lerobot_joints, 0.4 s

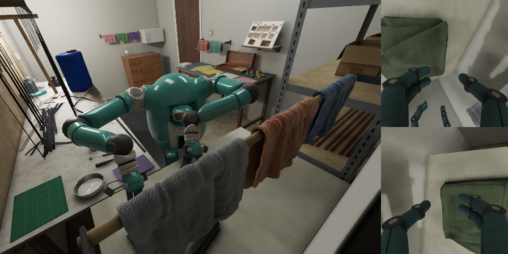R joints 72 71 -54 99 -112 67 22, 607 -291 1039, 60 7 -80, -72 -39 -57, 52, tips 0 -35 145, 12 34 146, -12 34 146. L joints 104 29 -82 95 -122 69 120, 537 -99 1039, 63 -22 -75, 75 44 50, 52, tips 0 35 145, 12 -34 146, -12 -34 147. Torso joints 486. Base. Camera 939 -230 1554, -80 26 -54, 34 94 -5
{"right_j1.pos": 72.4, "right_j2.pos": 71.2, "right_j3.pos": -53.8, "right_j4.pos": 98.6, "right_j5.pos": -111.9, "right_j6.pos": 66.6, "right_j7.pos": 22.1, "right_grip.pos": 41, "right_thumb_x.pos": 0.0, "right_thumb_y.pos": -34.8, "right_thumb_z.pos": 145.3, "right_index_x.pos": 11.5, "right_index_y.pos": 34.0, "right_index_z.pos": 146.3, "right_middle_x.pos": -11.5, "right_middle_y.pos": 33.8, "right_middle_z.pos": 146.3, "left_j1.pos": 104.0, "left_j2.pos": 28.8, "left_j3.pos": -81.7, "left_j4.pos": 95.2, "left_j5.pos": -122.1, "left_j6.pos": 69.3, "left_j7.pos": 119.7, "left_grip.pos": 41, "left_thumb_x.pos": 0.0, "left_thumb_y.pos": 35.3, "left_thumb_z.pos": 145.4, "left_index_x.pos": 11.5, "left_index_y.pos": -34.1, "left_index_z.pos": 146.2, "left_middle_x.pos": -11.5, "left_middle_y.pos": -33.7, "left_middle_z.pos": 146.8, "t1.pos": 485.6, "forward.pos": 0.0, "left.pos": 0.0, "turn_left.pos": 0.0}

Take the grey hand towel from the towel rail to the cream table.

{"right_j1.pos": 73.8, "right_j2.pos": 75.4, "right_j3.pos": -49.4, "right_j4.pos": 101.5, "right_j5.pos": -109.4, "right_j6.pos": 66.6, "right_j7.pos": 25.0, "right_grip.pos": 41, "right_thumb_x.pos": 0.0, "right_thumb_y.pos": -34.8, "right_thumb_z.pos": 145.4, "right_index_x.pos": 11.5, "right_index_y.pos": 34.3, "right_index_z.pos": 146.4, "right_middle_x.pos": -11.5, "right_middle_y.pos": 33.5, "right_middle_z.pos": 146.3, "left_j1.pos": 109.3, "left_j2.pos": 31.8, "left_j3.pos": -80.4, "left_j4.pos": 99.0, "left_j5.pos": -121.7, "left_j6.pos": 72.9, "left_j7.pos": 115.0, "left_grip.pos": 42, "left_thumb_x.pos": 0.0, "left_thumb_y.pos": 35.6, "left_thumb_z.pos": 145.4, "left_index_x.pos": 11.5, "left_index_y.pos": -33.5, "left_index_z.pos": 146.3, "left_middle_x.pos": -11.5, "left_middle_y.pos": -34.1, "left_middle_z.pos": 146.9, "t1.pos": 485.7, "forward.pos": 0.0, "left.pos": 0.0, "turn_left.pos": 0.0}
